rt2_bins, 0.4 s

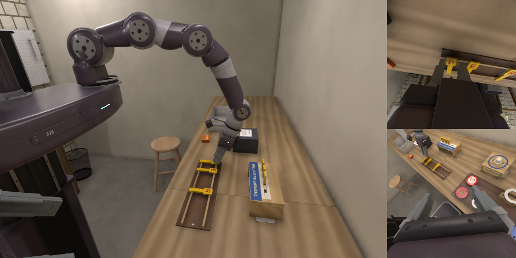R 264 -229 257, 44 65 -62, 76 -64 -12, 94. L 415 324 44, -38 0 -92, 0 -100 0, 34. Base. Camera 503 -366 481, -23 89 -40, 97 23 -6

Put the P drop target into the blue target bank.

0 128 128 128 128 128 128 0 128 128 118 128 127 129 163 128 128 128
